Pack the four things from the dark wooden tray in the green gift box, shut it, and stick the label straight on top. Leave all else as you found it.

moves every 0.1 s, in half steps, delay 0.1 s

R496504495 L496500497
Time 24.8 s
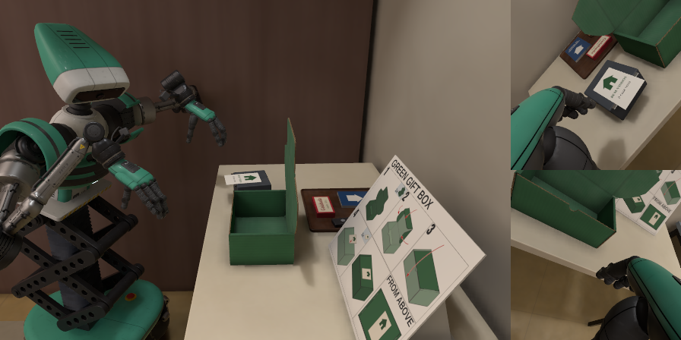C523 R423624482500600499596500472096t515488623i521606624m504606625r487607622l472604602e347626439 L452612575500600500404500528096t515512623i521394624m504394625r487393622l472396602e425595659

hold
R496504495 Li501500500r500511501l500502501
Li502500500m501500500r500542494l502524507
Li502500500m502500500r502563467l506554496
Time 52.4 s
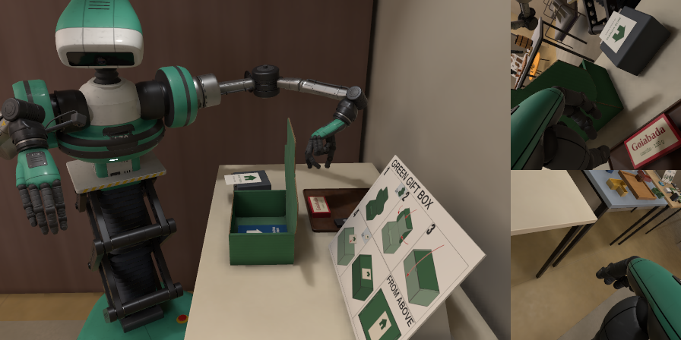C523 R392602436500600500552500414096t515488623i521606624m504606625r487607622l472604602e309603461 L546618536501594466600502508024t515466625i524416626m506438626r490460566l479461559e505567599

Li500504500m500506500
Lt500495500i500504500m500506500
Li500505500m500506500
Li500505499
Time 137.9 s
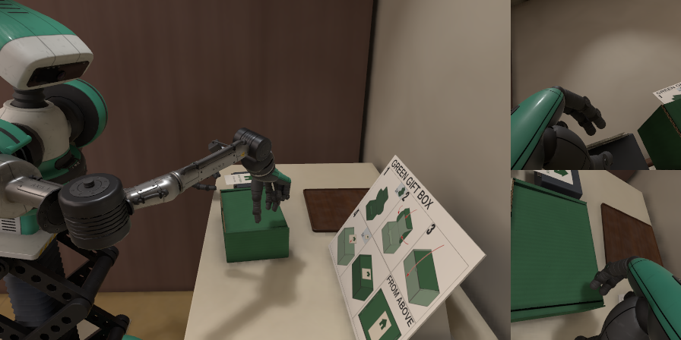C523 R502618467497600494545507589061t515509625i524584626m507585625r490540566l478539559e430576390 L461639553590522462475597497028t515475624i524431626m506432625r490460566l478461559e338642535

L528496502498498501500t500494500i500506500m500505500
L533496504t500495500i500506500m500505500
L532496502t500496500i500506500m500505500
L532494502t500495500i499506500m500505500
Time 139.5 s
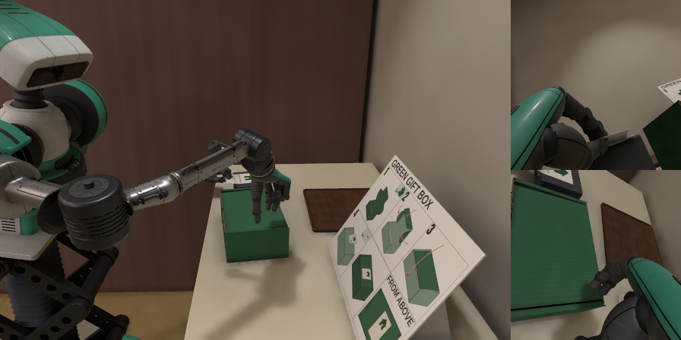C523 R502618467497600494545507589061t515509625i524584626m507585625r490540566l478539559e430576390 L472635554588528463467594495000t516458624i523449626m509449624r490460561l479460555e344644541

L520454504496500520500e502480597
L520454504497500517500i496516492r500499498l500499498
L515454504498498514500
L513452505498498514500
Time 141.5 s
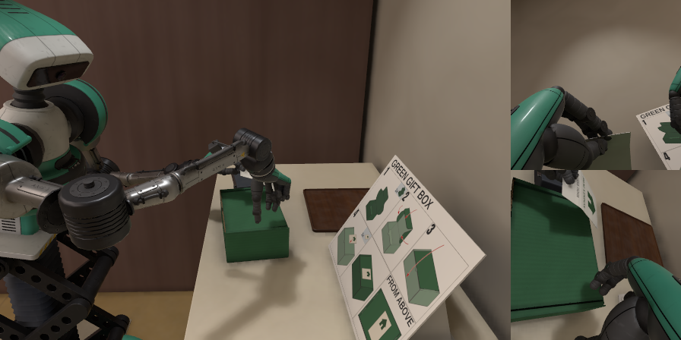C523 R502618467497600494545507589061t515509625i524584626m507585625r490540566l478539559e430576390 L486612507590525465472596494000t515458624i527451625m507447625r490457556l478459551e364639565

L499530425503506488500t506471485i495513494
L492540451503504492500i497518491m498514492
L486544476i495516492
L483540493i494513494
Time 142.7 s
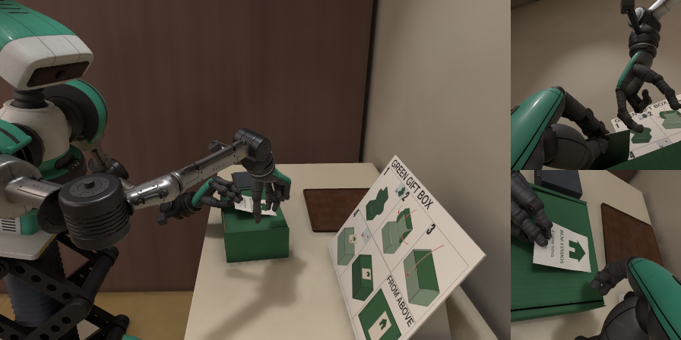C523 R502618467497600494545507589061t515509625i524584626m507585625r490540566l478539559e430576390 L483626492591518462479598497000t516458624i527450625m508448625r490457556l478459551e368639566

R492508530 Li494509496m497516491
R490514552e519502549 Lt505471485i494510496
R488516566 Li495514493m498515491
R487518569 Li494515493m500512493
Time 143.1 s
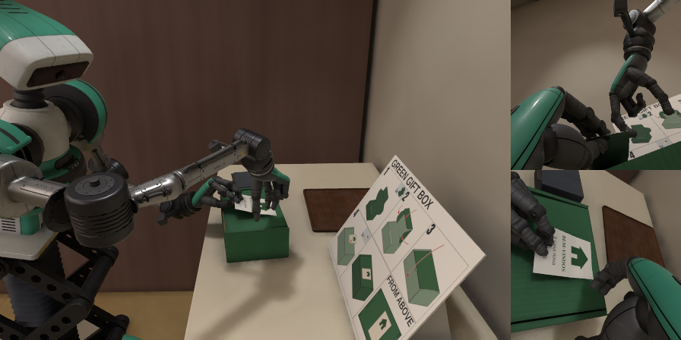C523 R501620472497600494545507589061t515509625i524584626m507585625r490540566l478539559e431576394 L483626492591518462479598497000t515458623i525449626m505448625r490457556l478459551e368639566

R485526561
R489530545499502498500 Li496518492
R492534529 Lt506472486i501522489m498512493
R493534517 Lt504472486i499521490m498513493
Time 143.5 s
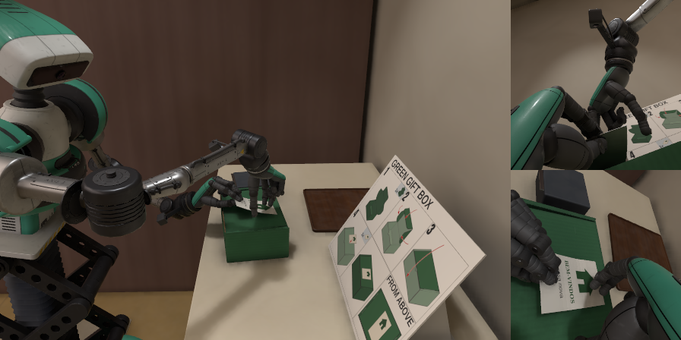C523 R500624485497600494546507589061t515509625i524584626m507585625r490540566l478539559e434577402 L483626492591518462479598497000t516457623i519448626m507449624r490457556l478459551e368638566

R495530507 Li496516493m497514492
R496522500
R495520498i500502500 Lm498511493
Lt501471485m500510494
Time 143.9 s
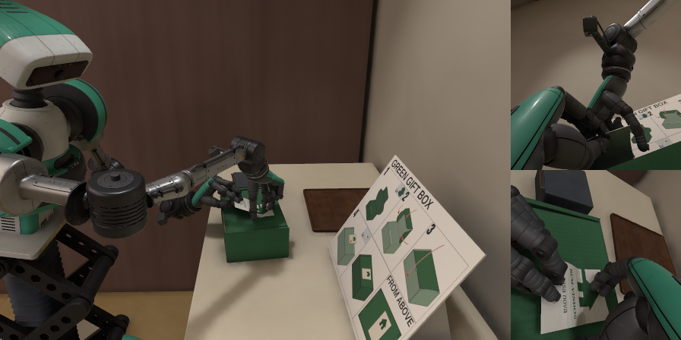C523 R499628487498600495546506589059t515509625i523582625m506583625r490540566l478539559e434579403 L482626492591518462479598497000t518458624i524449626m505450624r490457556l478459551e369638566

hold
Ri501504500m500503501
Rm500504501 L497500499t500483493i497509496m497507496
Ri501505501 Lt500498500i500501500m498501500
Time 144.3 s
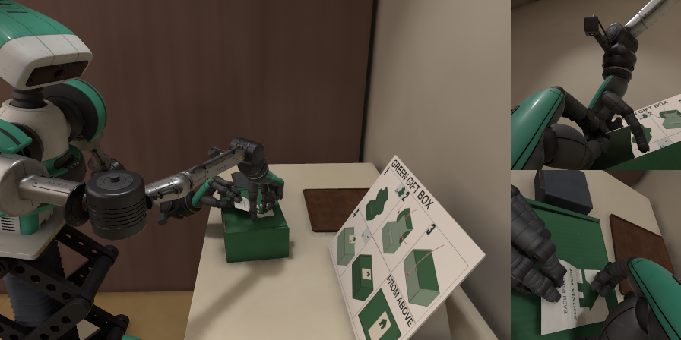C523 R500628487498600495546505589058t515509625i523582625m506582624r490540566l478539559e434579403 L482626492591518462479598497000t518458624i525449626m508450624r490457556l478459551e369638566

Rm500505502 L497498499t500501500i500499500m499499500
Ri501506501 Lt500501500i500499500m500498500
Ri501506500m500505502 L500500500t500501500i500497500m500498500
Lt501501499i501494501m500497500
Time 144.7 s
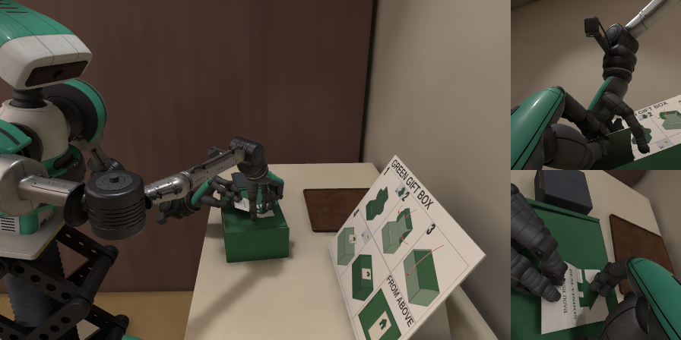C523 R499628487498600495546505589059t515509625i523582626m506583625r490540566l478539559e434579403 L482626492591518462479598497000t517462625i524449626m507448624r490457556l478459551e368638566

R489520496i501506500 L501500502t500507499i501487500m500492500r500502502l500501502
R478524495i501506500m500506502 Lt499515499i500480498m500486501r500502506l500501503
R466526494 Lt498519499i500484499m500485501r500500505l501503504
R457528494m502504502e501506497 L498500501t497517499i499491499r500500503l501501505
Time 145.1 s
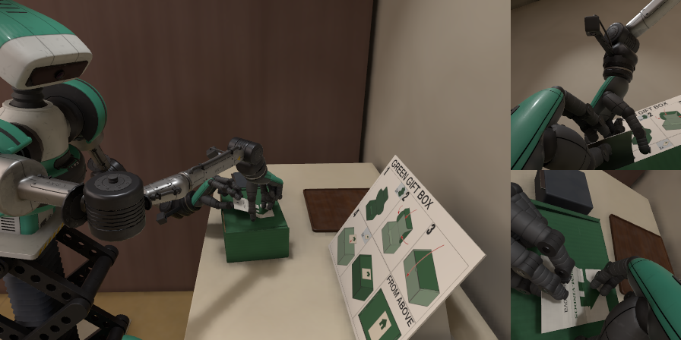C523 R498628487499600496547504588063t515509625i524588626m505586625r490540566l478539559e433580400 L482625492591518462479598497021t517472624i524434625m507437625r490459560l478460554e369638566

R461528492m502502502 L491498504t497512499r500500502
R475528494495498507500i500498500m503500502 L479498508t497508500r500500502l500499503
Ri500496500m503498502 L470498512t497505500r500500502l500500502
Ri500494500m503497502 L465494515t497502500r500500502
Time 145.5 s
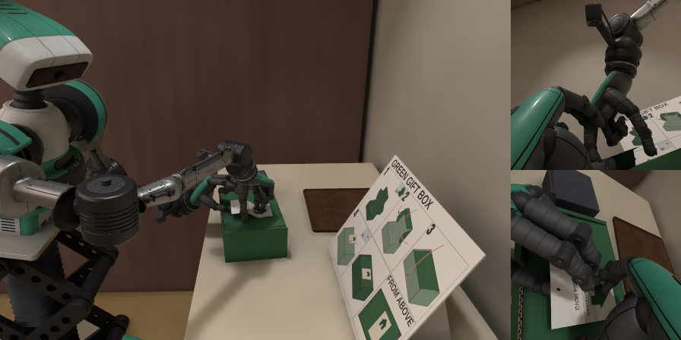C523 R494629487500600497547503588066t515509625i524590625m505588625r490540566l478539559e433579397 L480624493591518462479598497040t515485623i524429625m507430625r490459563l478460558e366638567

Ri500494500 L465492515t499498500r500500502
Ri500495500m501501502 L463492516t501495501m499500500e486488518
Ri500495500 L472494511t502492501r500501501e495490513
Lt502493501
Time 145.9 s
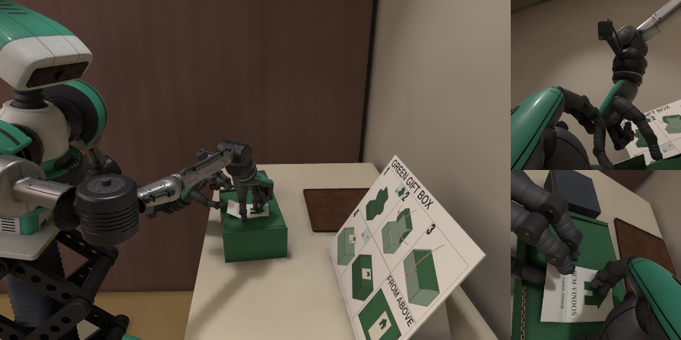C523 R493629487500600497546503589061t515509625i524586625m507585625r490540566l478539559e433579397 L474623496591518462479598497040t513484624i524429625m507430625r490459565l478461559e361636571

Lt501495500
hold
Rm500501503
hold
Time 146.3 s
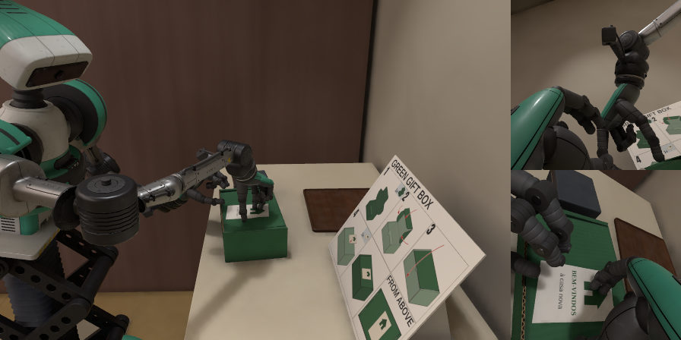C523 R493629487500600497546503589060t515509625i524584625m507585625r490540566l478539559e433579397 L472622496591518462479598497033t515477624i524429625m506430625r490460566l478461559e360635572

hold
R494526492i500501500 L502504499
hold
L503504501
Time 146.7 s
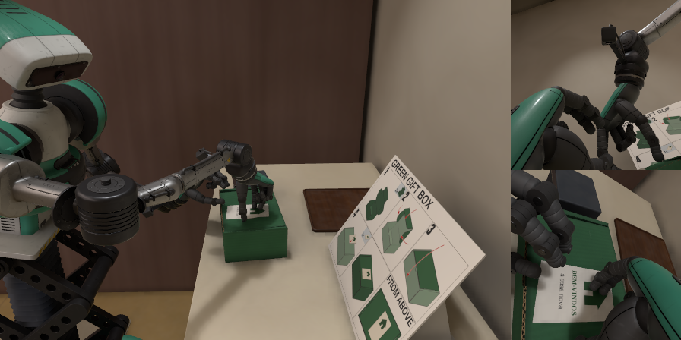C523 R493629487500600497546503589060t515509625i524583625m507585625r490540566l478539559e433579397 L472622496591518462479598497033t515477624i524429625m506430625r490460566l478461559e360636572

Ri500501500
hold
Rm500500503
R498526492495494507500
R503526492494488505500
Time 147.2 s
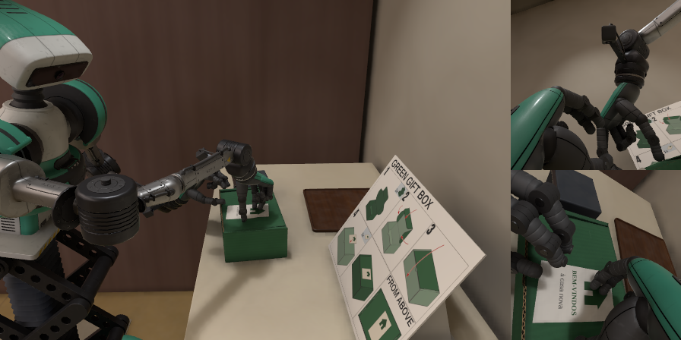C523 R493628487500600497546503589061t515509625i524584625m507585625r490540566l478539559e433579397 L473622496591518462479598497033t515477624i524429625m506430625r490460566l478461559e360636572

R505528493492484506500m500501502
R508528494492482506500
R510528493494482505500
R512526492494484505500m499505502 L502504499
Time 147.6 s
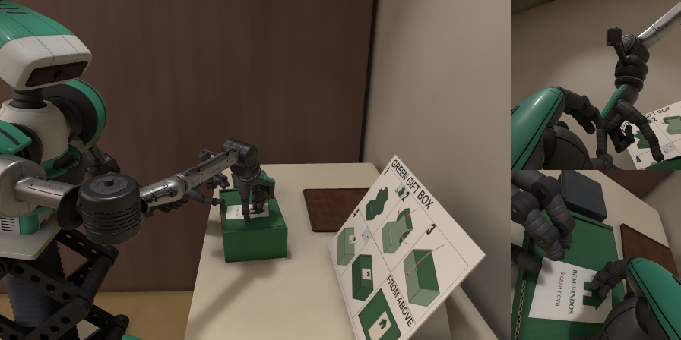C523 R494629487500600496536504593059t515509625i524584625m507581625r490540566l478539559e433580400 L472622496591518462479598497033t515477624i524429625m506430625r490460566l478461559e360636572

R512526492494484505500m499507503
R514526493493484503500m498509503
Rm498510503
Ri499501501m498512503
